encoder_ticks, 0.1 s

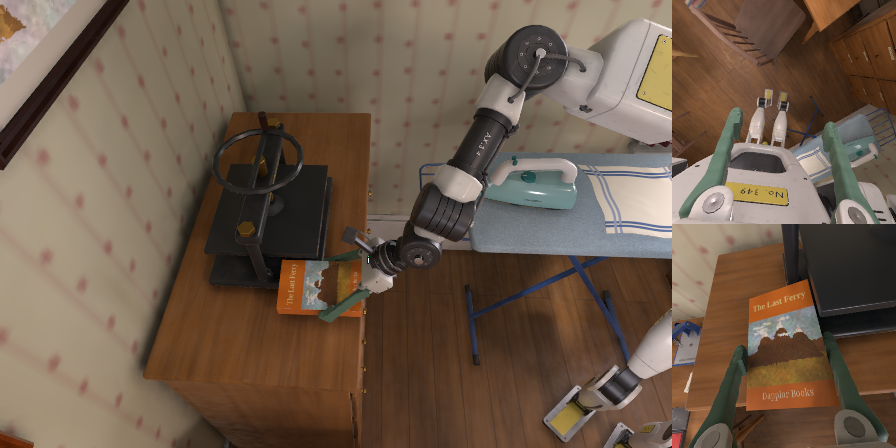R joints -40 126 31 88 -43 -27 -16, 673 -673 51, 51 -49 -70, -69 -72 0, 114. L joints 169 -5 -93 90 -79 57 -171, 350 -60 379, 0 0 -100, 0 -100 0, 124. Torso joints 510. Camera 932 -285 877, -37 -49 -79, -76 65 -5
1593,3486,2406,3052,1554,1744,1869,114,3973,1995,993,3077,1145,2694,107,124,510

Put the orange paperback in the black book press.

1632,3419,2378,3077,1576,1730,1811,104,3973,1995,993,3078,1146,2693,108,124,510
